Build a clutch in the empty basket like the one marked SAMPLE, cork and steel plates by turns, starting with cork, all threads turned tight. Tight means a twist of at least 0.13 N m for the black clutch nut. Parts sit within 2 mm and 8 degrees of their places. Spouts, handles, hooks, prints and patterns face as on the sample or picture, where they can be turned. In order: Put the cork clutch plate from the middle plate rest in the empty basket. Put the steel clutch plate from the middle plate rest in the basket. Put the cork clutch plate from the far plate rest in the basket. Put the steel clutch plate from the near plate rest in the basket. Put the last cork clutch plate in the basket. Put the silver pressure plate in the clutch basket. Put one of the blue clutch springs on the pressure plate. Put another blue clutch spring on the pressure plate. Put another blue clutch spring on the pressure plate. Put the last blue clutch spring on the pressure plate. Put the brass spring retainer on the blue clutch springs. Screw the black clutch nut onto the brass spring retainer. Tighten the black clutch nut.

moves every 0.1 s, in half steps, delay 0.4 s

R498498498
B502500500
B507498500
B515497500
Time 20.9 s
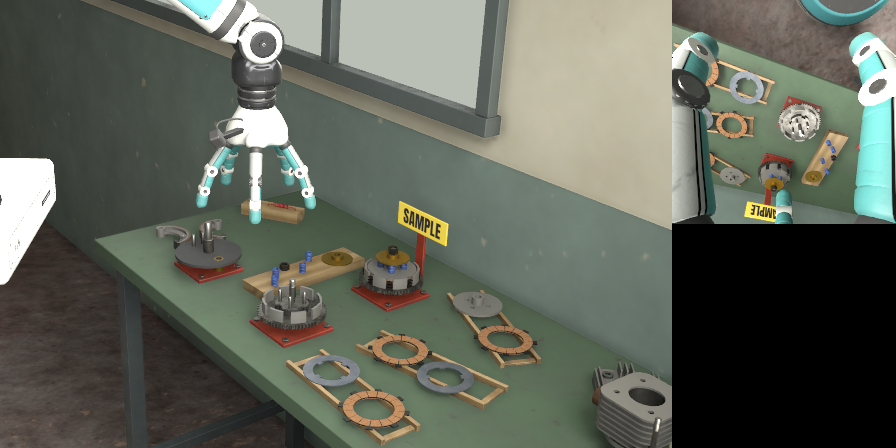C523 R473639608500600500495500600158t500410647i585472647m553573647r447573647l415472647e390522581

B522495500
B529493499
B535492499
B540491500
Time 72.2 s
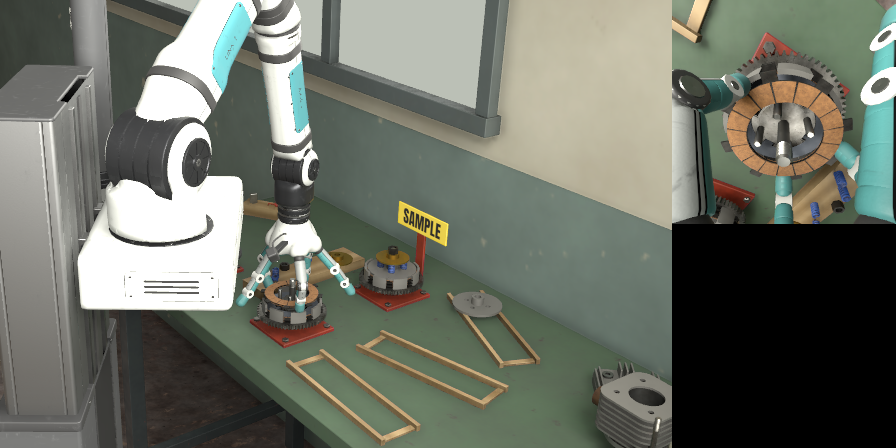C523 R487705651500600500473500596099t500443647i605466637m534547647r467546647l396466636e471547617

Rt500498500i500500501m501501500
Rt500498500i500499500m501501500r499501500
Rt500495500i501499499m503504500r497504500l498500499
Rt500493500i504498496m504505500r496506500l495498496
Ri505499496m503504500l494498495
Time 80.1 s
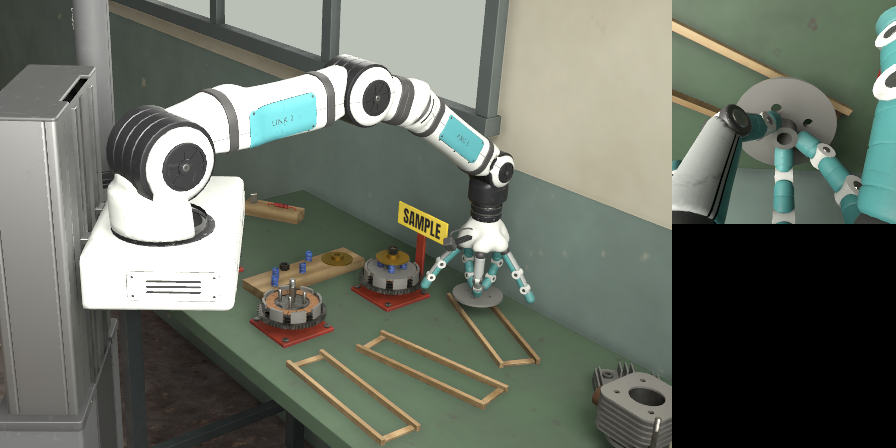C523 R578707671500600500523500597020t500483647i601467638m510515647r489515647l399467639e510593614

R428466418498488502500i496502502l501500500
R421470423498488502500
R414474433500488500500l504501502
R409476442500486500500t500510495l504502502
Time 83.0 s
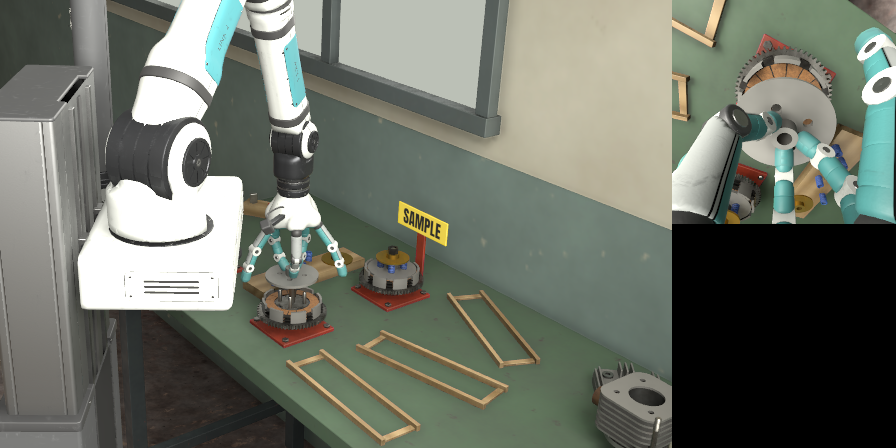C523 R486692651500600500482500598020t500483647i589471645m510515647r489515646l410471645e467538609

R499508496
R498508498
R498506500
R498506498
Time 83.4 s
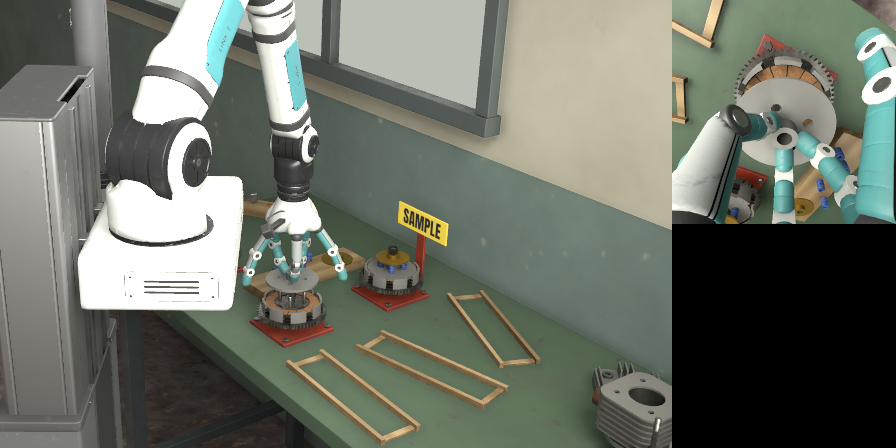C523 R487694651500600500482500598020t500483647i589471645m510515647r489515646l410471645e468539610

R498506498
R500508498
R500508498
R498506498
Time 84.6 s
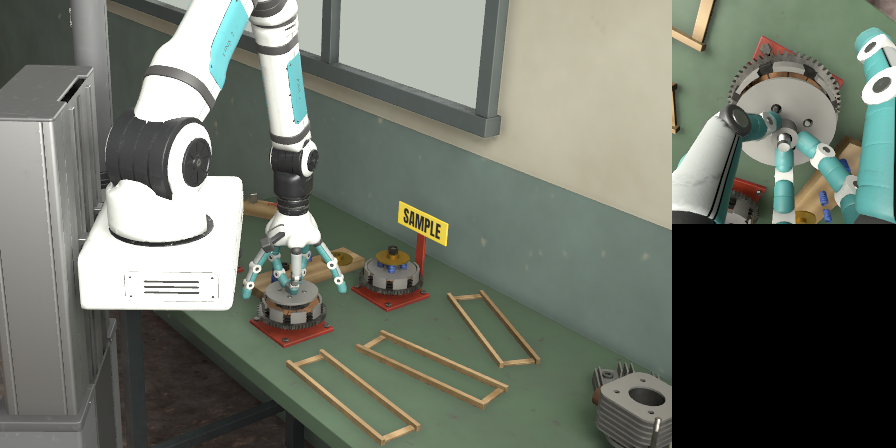C523 R487701651500600500482500598020t500483647i589471645m510515647r489515646l410471645e470544614

R498498498
R498500498t500505498m497495498r503496498
Rt500499500m500499500r500499500
Rm500500499r499500500
Rt500499500m500500499r500501500
Rt500499500m500500499r500501499
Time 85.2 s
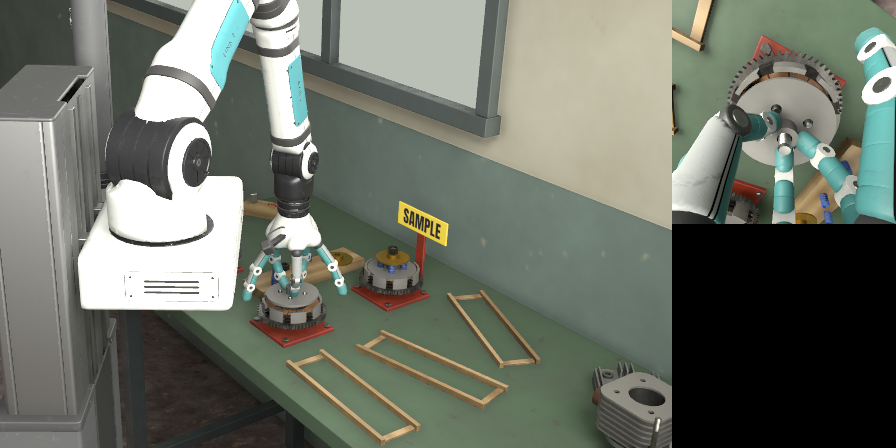C523 R487701651500600500482500598020t500483647i589471645m510515647r489515646l410471645e470544615

Rt500498500m501501499r500502499
Rt500495500m502502499r498503499
Rt500494501
Rt500493501
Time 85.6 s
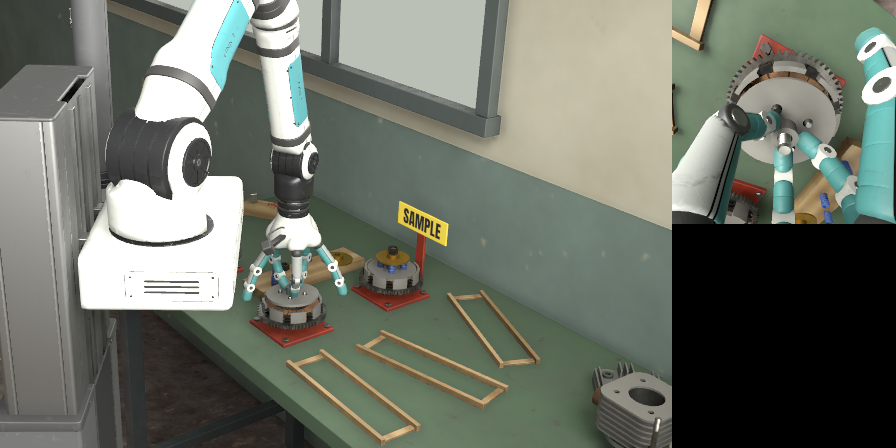C523 R487702651500600500482500598023t500483647i589471645m511517648r488516647l410471645e470545615

Rm500501501r500501501
Rt500494502r500501501
Rt500495502i524492484m500499500l478493485
Rt500498501m499497499l477493484
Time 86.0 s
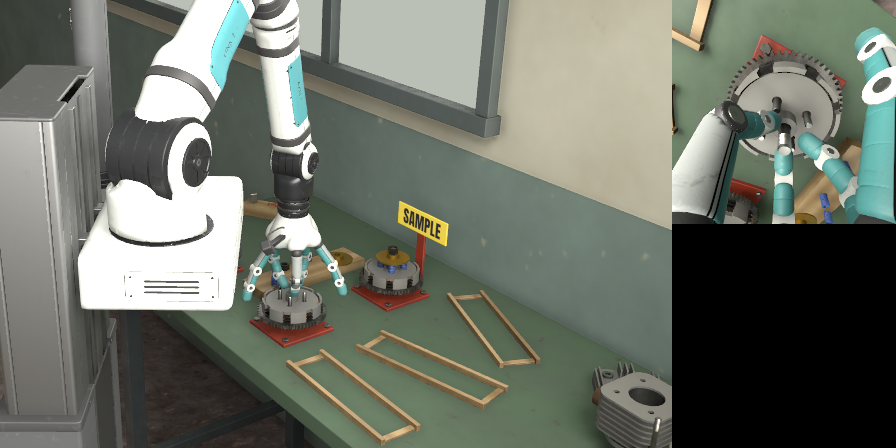C523 R487702651500600500482500598026t500482645i589471645m513518647r487518646l410471645e470544615

Rt500502499i516495489m497495497r502498498l484495489
Rt500506497i499500500m495493496r504495497l501500501
R496492498t500507497i494502505m495494496r505494497l506502505
R498478500i494502505m497496498l506502505
R500468502i494502505l506502505
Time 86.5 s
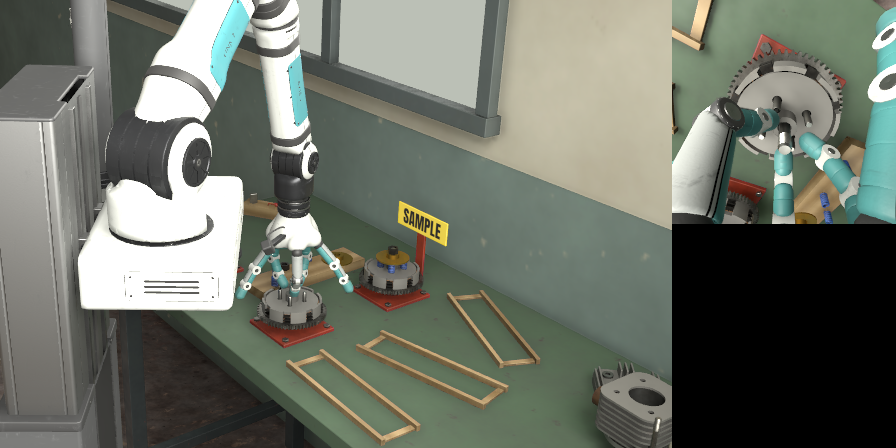C523 R487701651500600500482500598028t500479645i607466635m513518647r486518646l395466635e470544615

R500478502t500494504i507497493m503504503r497504503l492497493
Rt500493504i509497492m504505503
R500498500t500498501i506498494m501501501r499501501l493498494
Rt500499501i504499497m501501501r499501501l496499496
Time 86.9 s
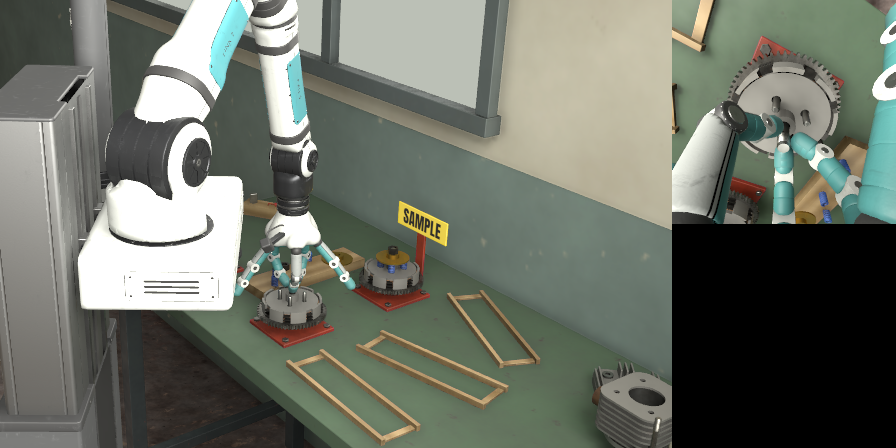C523 R486700651500600500482500598014t500486642i606466636m508511643r491513643l395466636e469543614

R498494498t500501500r500499500
R498484500t500504499i498501502m499498499r502497499l501500500
R501476510t500508496i494502505m496495497r504494497l503501503
R505476539t500499501i501500499m501501501r500500501l496499496
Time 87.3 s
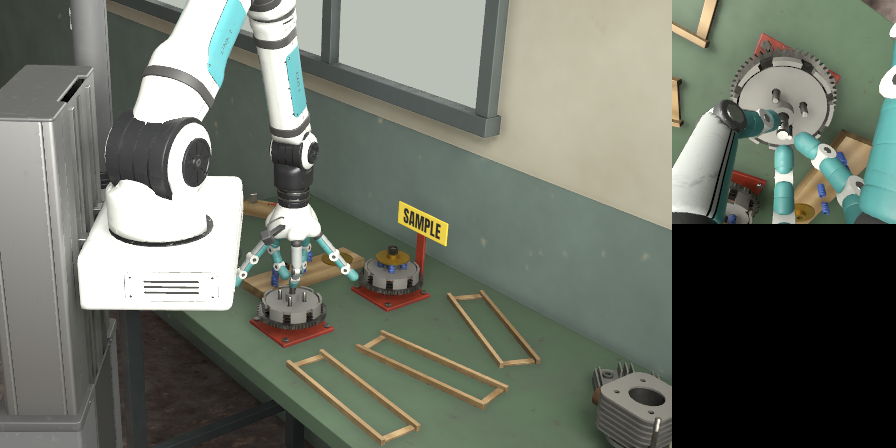C523 R487697652500600500482500598022t500481646i611464631m510515645r489516646l390464632e468541612

R509482572t500495502i503499497m502503502r498503502l496499497
R510488594t500495503r498503502l495498495
R513494604
R513498606
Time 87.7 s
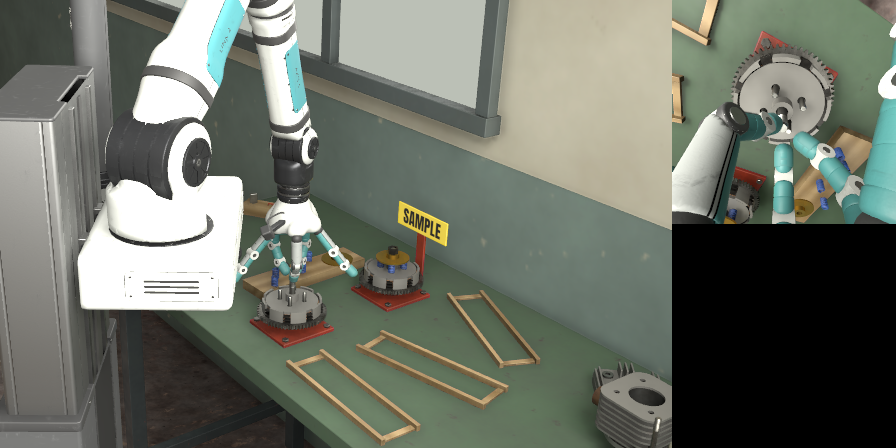C523 R487694653500600500482500598015t500485644i610465632m509513644r490513645l393465634e467540611

R513502606
R513506606
R513510604
R513516600
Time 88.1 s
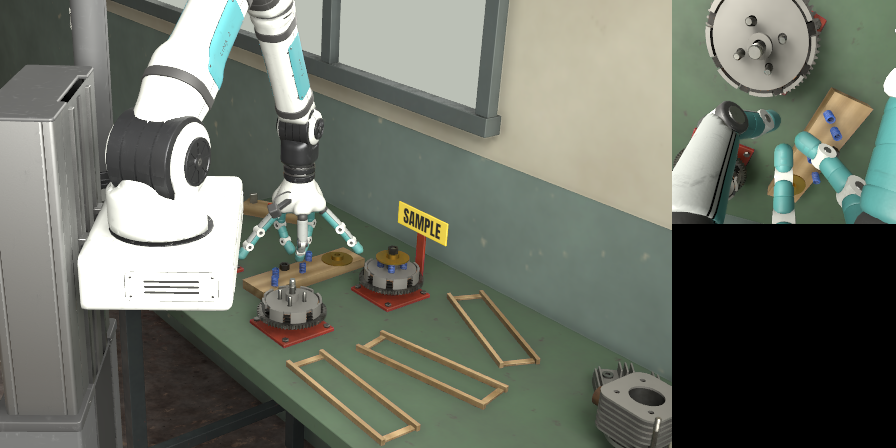C523 R489692672500600500482500598022t500481647i612464629m511515646r489515646l388464630e467545617

R511520590
R507522571
R506522551502500500500
R505520527
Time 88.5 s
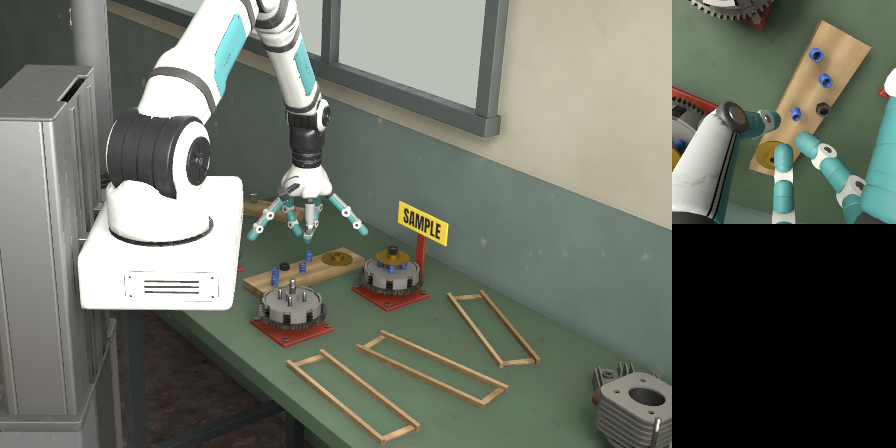C523 R492693696500600500482500598022t500481647i613464629m511515646r489515646l387463629e468558628

R501514510
R500506502
hold
hold
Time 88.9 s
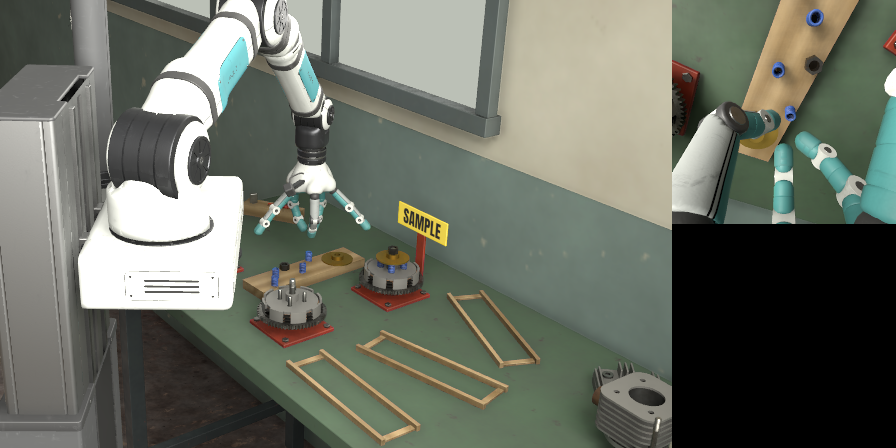C523 R494698712500600499482501598022t500481647i613464629m511515646r489515646l387463629e469573635

R498508500
R496520503
R494534503
R496540503
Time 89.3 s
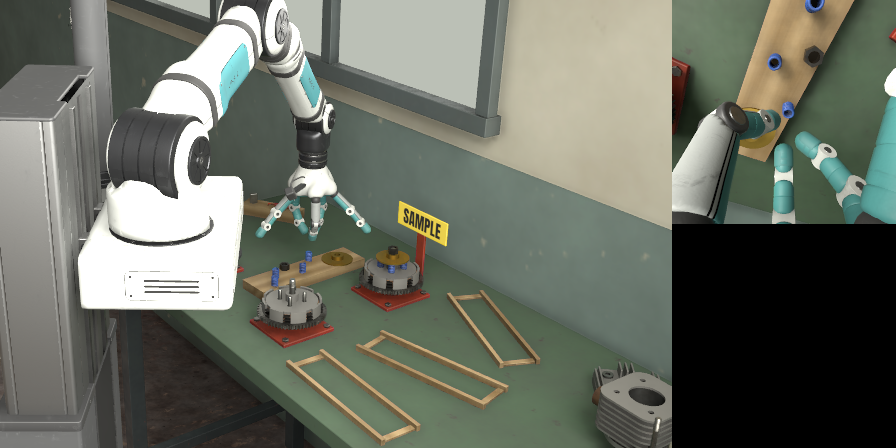C523 R494701714500600500482500598022t500481647i613464629m511515646r489515646l387463629e469576636

R498540500
R498532498
R498520498
R498510498
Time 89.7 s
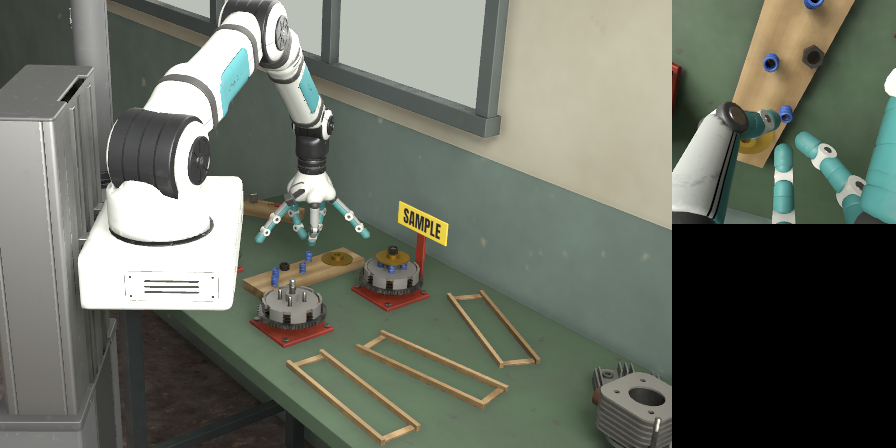C523 R494705715500600500482500598022t500481647i613464629m511515646r489515646l387463629e469580638

hold
hold
R498498498
hold
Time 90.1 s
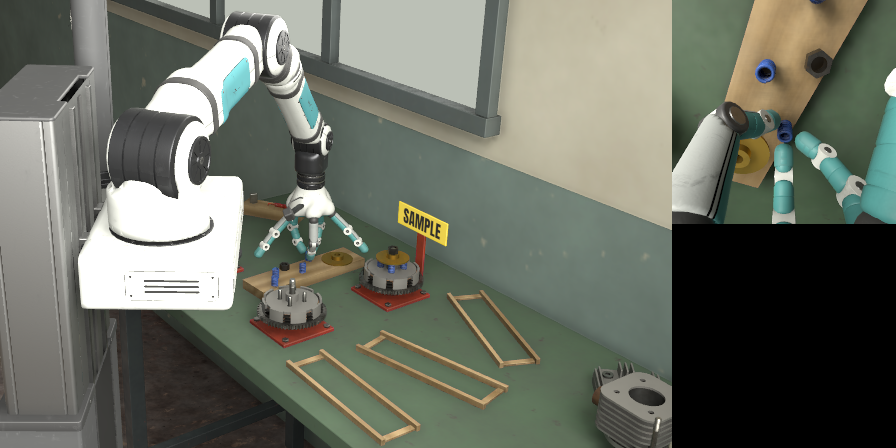C523 R494713715500600500482500598022t500481647i613464629m511515646r489515646l387463629e469585639

hold
R500498498
Rt500504500m498498500r502498500
Rt500505500m497496500r503497500
Rt500505500r503496500
Rt500505500m497496500r503496500
Rt500505500m497496500r503496500
Rt500502499m499499499r501499499
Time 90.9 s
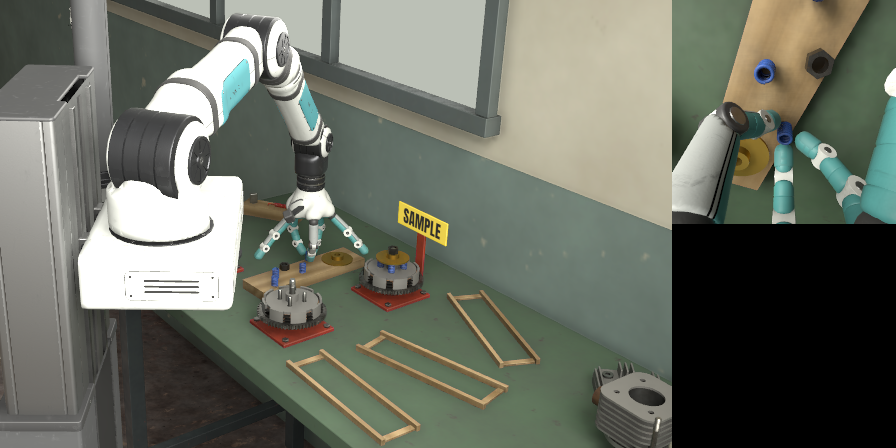C523 R494714715500600500482500598021t500482647i613464629m511515646r489515646l387463629e469586639

Rt500505496i497501503m498496497r502496497l503501503
Rt500507495i494502505m497495496r504495496l506502505
R498490498l506502505
R498476498i494502505m496495497r504495497l506502505
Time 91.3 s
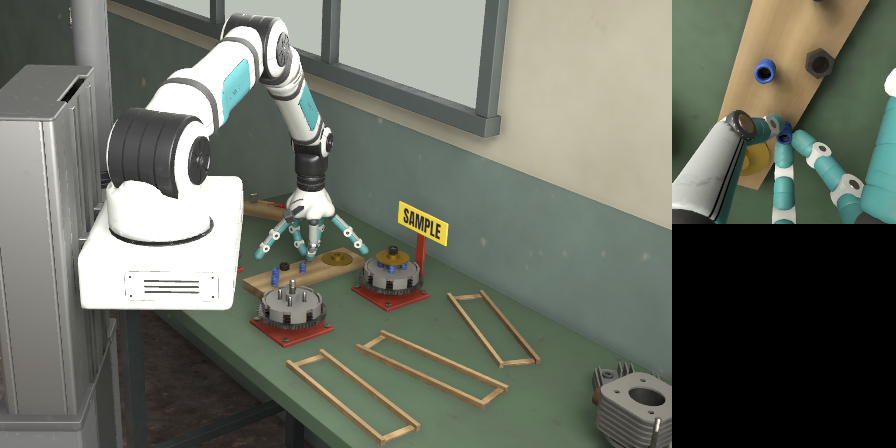C523 R494713715500600500482500598012t500487648i613464629m508512647r492512647l387463629e469586639

R497452490i494502505l506502505
R495428475i494502504l506502505
R490418454i494502504l506502504
R485426428i493502504l506502504
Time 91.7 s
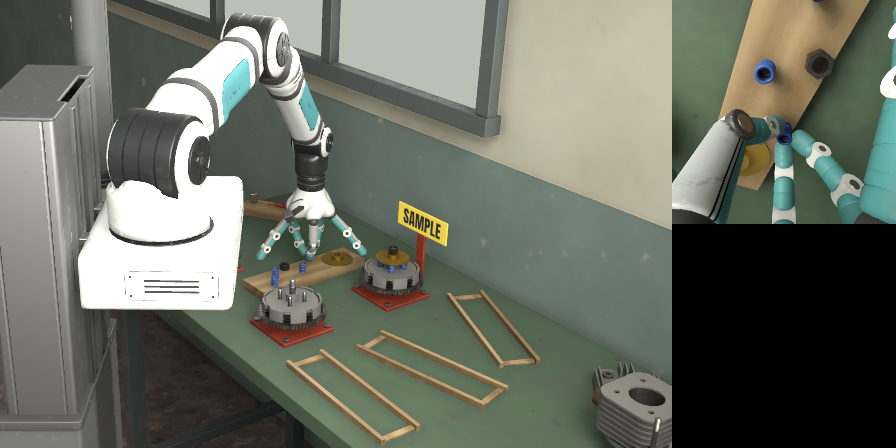C523 R494713715500600500482500598011t500488646i608465633m508511646r492511647l392465633e469585639

R481440409i493502504l506502504
R478452400i493502504l507502504
R479462397
R479472395i495501503
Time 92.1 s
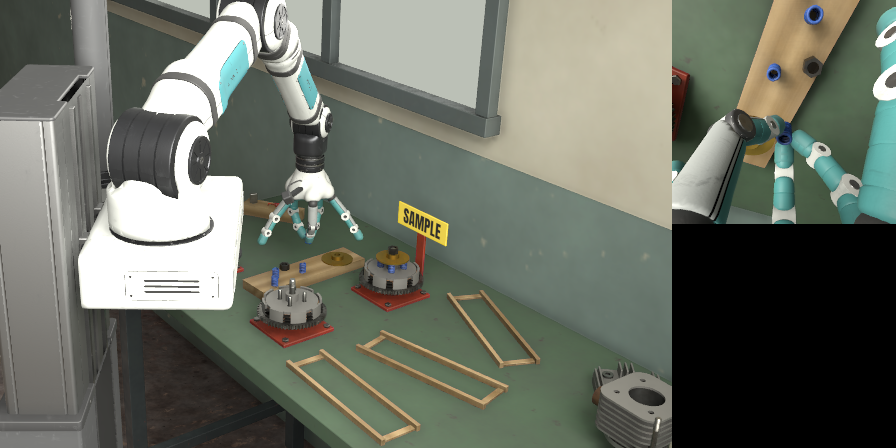C523 R493700710500600501482499598011t500488646i601468638m508511646r492511647l399467639e468571635

R477480392i495501503l503501502
R478486390
R477492392
R478500400
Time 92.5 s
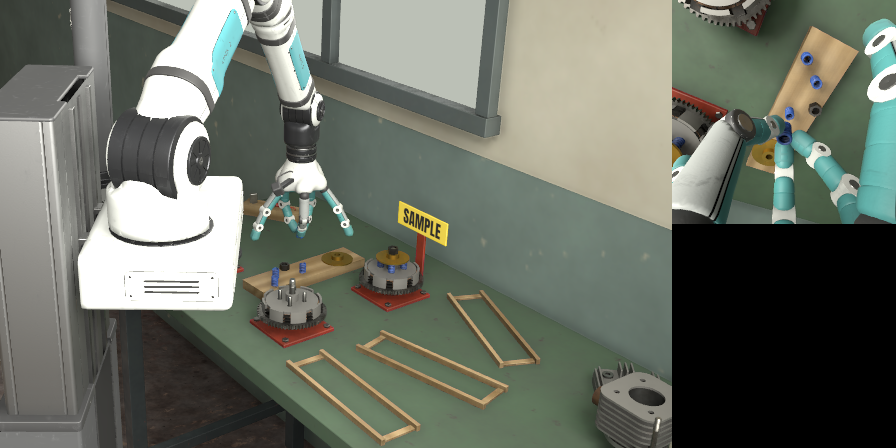C523 R488689689500600501482499598011t500488646i594470643m508511646r492511647l406469643e466551623

R482510417l499500499
R488518438
R493532463
R498546484l502501500
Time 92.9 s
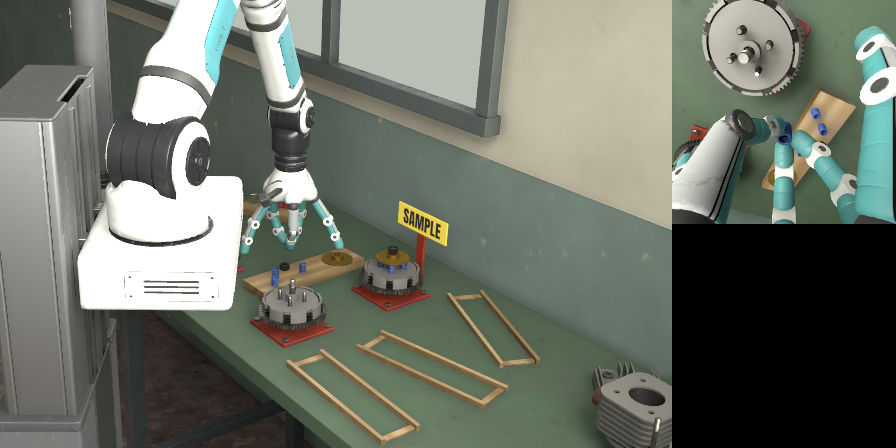C523 R484686666500600501482499598011t500488646i589471645m508511646r492511647l409470645e463539611

R499546496
R500532498
R500516498
hold
